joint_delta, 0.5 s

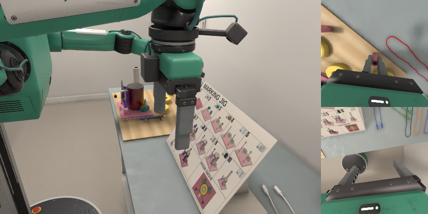R joints 11 112 2 105 115 -97 14, 425 -549 384, 0 0 -100, 0 -100 0, 110. L joints 85 11 -105 45 98 -75 63, 781 129 50, 0 0 -100, 49 -87 0, 17. Torso joints 652. Base. Camera 313 -871 579, 26 86 -44, 96 -27 2

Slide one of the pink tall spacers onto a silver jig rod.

R501500500501500500501500 L562580488681503487594493 B500500500
